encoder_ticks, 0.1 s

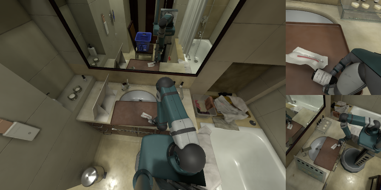R joints -19 76 132 -58 56, 349 136 807, -6 51 -86, 87 -40 -29, 12, tips 15 29 124, 16 67 125, 6 45 63. Torso joints 813. Base. Head 8 55. Camera 12 183 1754, 57 8 -82, 14 -99 0
1835,2910,3551,1386,2682,12,15,29,124,16,67,125,6,45,63,813,0,0,2048,2139,2673

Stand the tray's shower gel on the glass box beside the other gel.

1832,2927,3556,1353,2698,0,16,32,123,16,64,124,6,44,63,813,0,0,2048,2139,2672
